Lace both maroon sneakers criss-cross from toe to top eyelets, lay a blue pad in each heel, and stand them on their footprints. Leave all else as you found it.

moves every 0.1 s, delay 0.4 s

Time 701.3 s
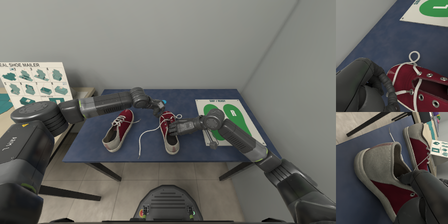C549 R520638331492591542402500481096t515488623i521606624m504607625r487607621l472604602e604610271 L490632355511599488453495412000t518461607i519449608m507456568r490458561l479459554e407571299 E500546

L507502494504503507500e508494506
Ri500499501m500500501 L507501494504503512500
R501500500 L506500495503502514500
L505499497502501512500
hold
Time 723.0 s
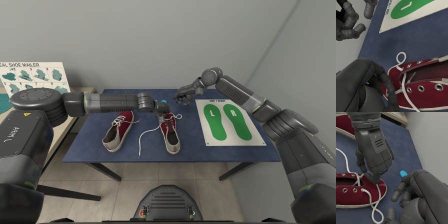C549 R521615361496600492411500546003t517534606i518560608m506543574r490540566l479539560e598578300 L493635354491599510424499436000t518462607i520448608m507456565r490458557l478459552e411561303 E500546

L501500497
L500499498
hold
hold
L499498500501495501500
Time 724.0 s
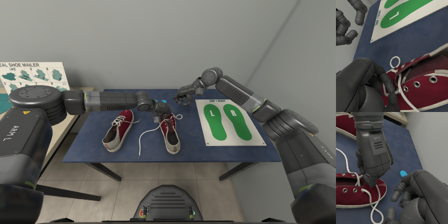C549 R521615361496600492411500546003t517534606i518560608m506543574r490540566l479539560e598578300 L495635353493599510416500445000t518462607i520448608m507456565r490458557l478459552e412560303 E500546

L493495500503481502500
L494495500503483503500
L495496500502487502500
L497496500501491501500
L499497499500495501500
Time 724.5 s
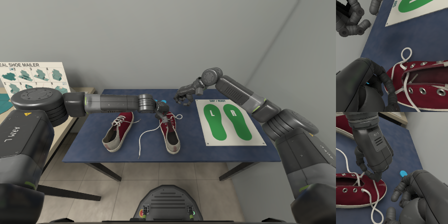C549 R521615360496600492411500546003t517534606i518560608m506543574r490540566l479539560e598578300 L492634354488599510436500423000t518462607i520448608m507456565r490458557l478459552e412561303 E500546

hold
L500499499
hold
hold
L500499498502497503500
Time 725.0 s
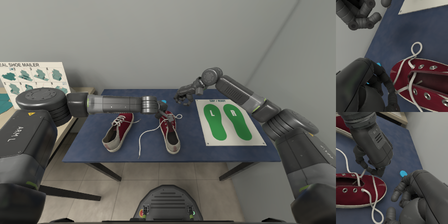C549 R521615360496600492411500546003t517534606i518560608m506543574r490540566l479539560e598578300 L490632354483598509450500413000t518462607i520448608m507456565r490458557l478459552e413562303 E500546

L501498497504495507500
L503498496505495508500
L503499497504496507500
L504502497503497504500
L504504496
L503503497
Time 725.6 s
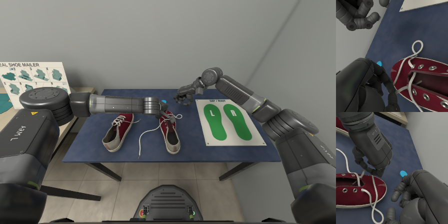C549 R521615360496600492411500546003t517534606i518560608m506543574r490540566l479539560e598578300 L490632354479597511454499411000t518462607i520448608m507456565r490458557l478459552e416562304 E500546

hold
hold
hold
L501500498499499499500
L502502497499498499500
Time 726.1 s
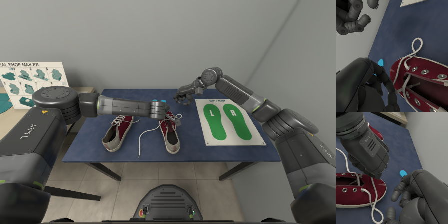C549 R521615360496600492411500546003t517534606i518560608m506543574r490540566l479539560e598578300 L492633353472595514457500410000t518462607i520448608m507456565r490458557l478459552e421563306 E500546

L503503497499497499500
L503503497499496499500
hold
L501500498
hold
hold
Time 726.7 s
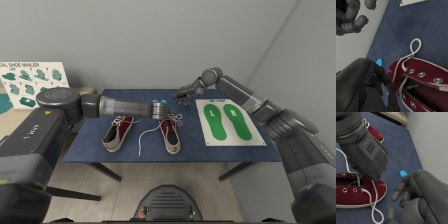C549 R521615360496600492411500546003t517534606i518560608m506543574r490540566l479539560e598578300 L493634352473595512460500408000t518462607i520448608m507456565r490458557l478459552e422564306 E500546

hold
Lt500498499i500502498m500500502r500501502l501500501
Lt500503499i499495499m500500506r500503503l500501502
Lt500506500i499491499m500501508r500500505l500501504
Lt500506500i499490500m500502505r500501504l500501503
Lm500501503
Li499498500m499499502r500500502l500500502
Lr500500502
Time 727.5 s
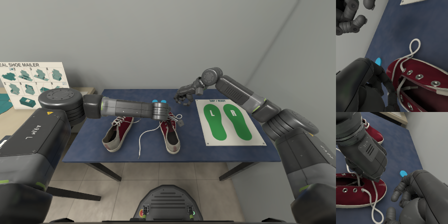C549 R521615360496600492411500546003t517534606i518560608m506543574r490540566l479539560e598578300 L493635352473596511462499408000t518463606i519446607m507456569r490460560l478459553e422565307 E500546

L500497500r500500502l500500502
L499490500r500500502e499491501
L497482502500501499500r500500502
L491479503498506498500l501500501
L486480505496511496500
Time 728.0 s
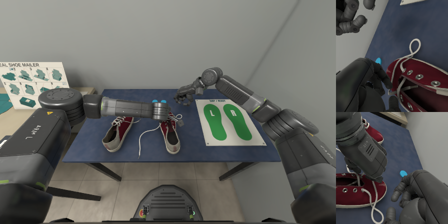C549 R521615360496600492411500546003t517534606i518560608m506543574r490540566l479539560e598578300 L493635352473596511462499408005t517468606i518438608m506457574r490460564l478460557e422565307 E500546

L482482506494514494500
L481484506494515493500l500501501
L481486506494516492500
L481487506494516492500
L481487506493516493500
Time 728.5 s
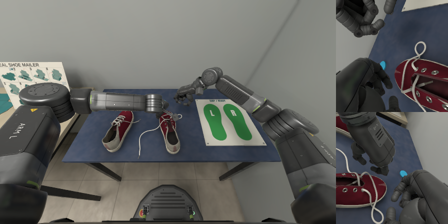C549 R520614360496600492411500546003t517534606i518560608m506543574r490540566l479539560e598578300 L490627353477597510453498412005t517468606i518438608m506457574r490460566l479460559e417559305 E500546

L481487506494516493500e484492490
L482486507494516493500
L482487506494516493500
L484488505494515493500
L486489504495514494500
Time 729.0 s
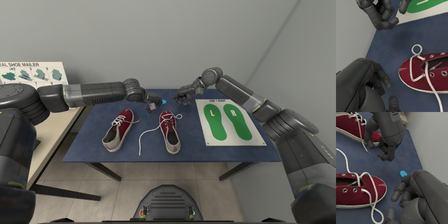C549 R521614360496600492411500546003t517534606i518560608m506543574r490540566l479539560e598578300 L481621356492600503430496428005t517468606i518438608m506457574r490460566l479461560e403555298 E500546

L490491503496510496500
L494494501498507497500
L498497500
hold
L500499499
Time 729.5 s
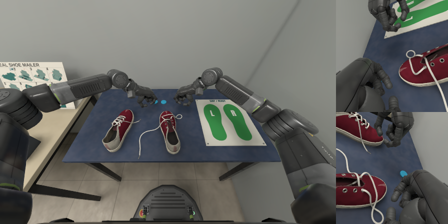C549 R521615361496600492411500546003t517534606i518560608m506543574r490540566l479539560e598578300 L473615359503600495415500448005t517468606i518438608m506457574r490460566l479461560e398556295 E500546

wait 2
R497500496501504500500t500497500i499503500
R494502494501509499500
R490504490501514498500
R488505489501517497500i500501500
R486506487502519497500
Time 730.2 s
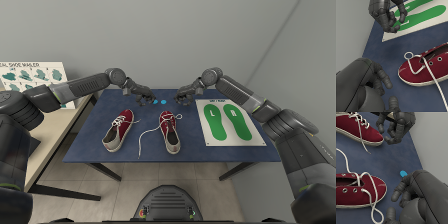C549 R521615361496600492411500546003t517534606i518560608m506543574r490540566l479539560e598578300 L472614360505600493412501452005t517468606i518438608m506457574r490460566l479461560e398558294 E500546

R486506487502521497500
R486506487502521498500
R486506487501521498500
R485506487501520497500
R485506488501520497500e482504508
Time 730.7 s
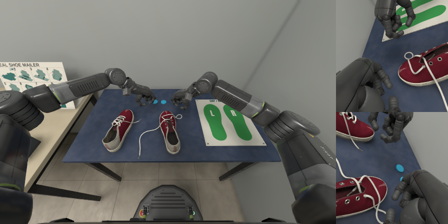C549 R516617356498600495424502565007t517531606i518563608m506543574r490540566l479539560e599579299 L472614360505600493412501452005t517468606i518438608m506457574r490460566l479461560e398558294 E500546

R486506488502520497500
R487506488502521497500
R487510487501520497500
R488514488501518497500
R493519491501512498500
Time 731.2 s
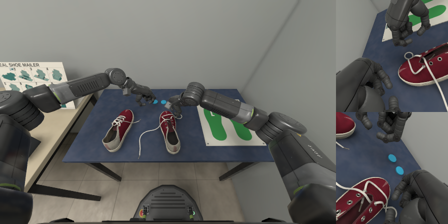C549 R509621350501600497452503588007t517531606i518563608m506543574r490540566l479539560e593582301 L472614360505600493412501452005t517468606i518438608m506457574r490460566l479461560e398558294 E500546

R498520494501506499500
R501515496
R502506498500501500500
hold
hold
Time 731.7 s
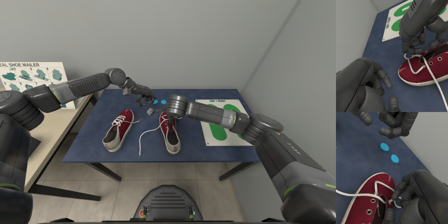C549 R503627345505600499481502598007t517531606i518563608m506543574r490540566l479539560e583587303 L472614360505600493412501452005t517468606i518438608m506457574r490460566l479461560e398558294 E500546

hold
R501504498500502499500
R502509497500504499500
R502511496500504499500
R502509497501503500500
R501508497
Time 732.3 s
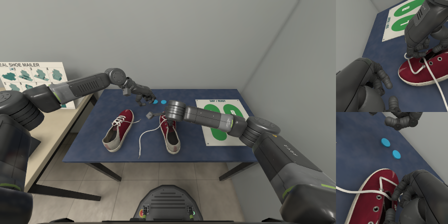C549 R503631344505600499484502599007t517531606i518563608m506543574r490540566l479539560e582589302 L472614360505600493412501452005t517468606i518438608m506457574r490460566l479461560e398558294 E500546

R501507498
R501505498e500499501
hold
hold
hold
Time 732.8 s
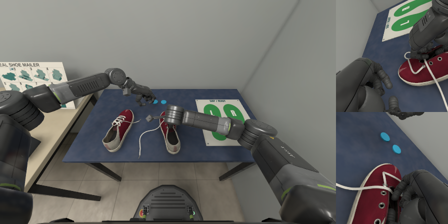C549 R504636343506600499489502599007t517531606i518563608m506543574r490540566l479539560e582592301 L472614360505600493412501452005t517468606i518438608m506457574r490460566l479461560e398558294 E500546

Ri499500501m500500501
hold
hold
R502501499501498500500
R503501499503497501500m500500502
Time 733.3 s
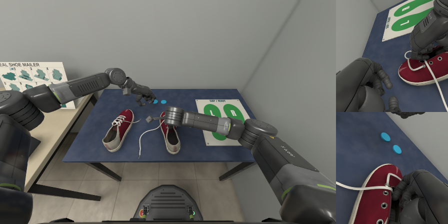C549 R504637343506600500489501599007t517531606i518563607m506543573r490540566l479539560e582592301 L472614360505600493412501452005t517468606i518438608m506457574r490460566l479461560e398558295 E500546

R503501498503497502500
R504501497503498501500
R503503497
R503505498
R502506498i500500499
